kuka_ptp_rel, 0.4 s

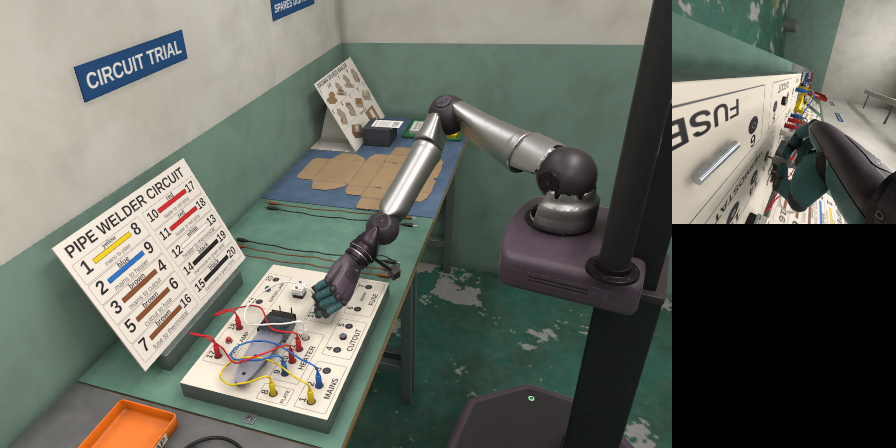R joints 27 83 61 111 -21 -10 -136, 494 328 845, 72 42 -55, -50 87 1, 0, tips 18 35 106, 19 55 108, 7 45 65, -10 42 58, -22 41 52. Torso joints 685. Base. Camera -59 1083 1591, 46 -73 -50, -86 -50 -7

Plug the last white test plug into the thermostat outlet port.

PTP_REL {A1 0.51, A2 0.10, A3 -0.23, A4 0.80, A5 -0.36, A6 -0.43, A7 -0.05}
GRIP(0.0)
SET_thumb({thumb_x 0.3, thumb_y 3.7, thumb_z -1.3})
SET_index({index_x 0.4, index_y -3.5, index_z -1.7})
SET_middle({middle_x 0.0, middle_y -0.1, middle_z -1.0})
SET_ring({ring_x 0.1, ring_y 0.3, ring_z -1.0})
SET_little({little_x -0.4, little_y 1.3, little_z -1.3})
